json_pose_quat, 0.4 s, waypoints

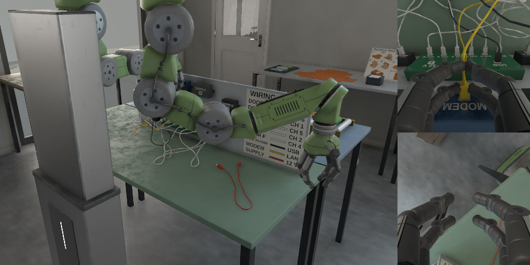R 353 -503 186, 0 0 -100, -72 70 0, 24, tips 19 -20 147, 18 20 147, -18 20 147, -18 -20 147. L 605 322 271, 8 0 -100, 4 100 0, 0, tips 17 6 147, 18 -5 145, -18 -10 145, -18 13 145. Base. Camera -490 -784 665, 70 61 -37, 65 -76 0
{"right": {"position": [0.353, -0.503, 0.186], "rotation": [0.002, -0.389, 0.921, -0.001], "gripper": 0.024, "thumb": [0.019, -0.020, 0.147], "index": [0.018, 0.020, 0.147], "middle": [-0.018, 0.020, 0.147], "ring": [-0.018, -0.020, 0.147]}, "left": {"position": [0.605, 0.322, 0.271], "rotation": [0.041, 0.018, 0.999, -0.002], "gripper": 0.000, "thumb": [0.017, 0.006, 0.147], "index": [0.018, -0.005, 0.145], "middle": [-0.018, -0.010, 0.145], "ring": [-0.018, 0.013, 0.145]}, "base": [0.000, 0.000, 0.000]}

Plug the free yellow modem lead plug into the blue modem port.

{"right": {"thumb": [0.019, -0.019, 0.146], "index": [0.018, 0.021, 0.147], "middle": [-0.018, 0.021, 0.146], "ring": [-0.018, -0.021, 0.146]}, "left": {"position": [0.605, 0.322, 0.272], "rotation": [0.043, 0.018, 0.999, -0.002], "gripper": 0.022, "thumb": [0.018, 0.021, 0.146], "index": [0.018, -0.021, 0.147], "middle": [-0.018, -0.021, 0.147], "ring": [-0.018, 0.021, 0.146]}}
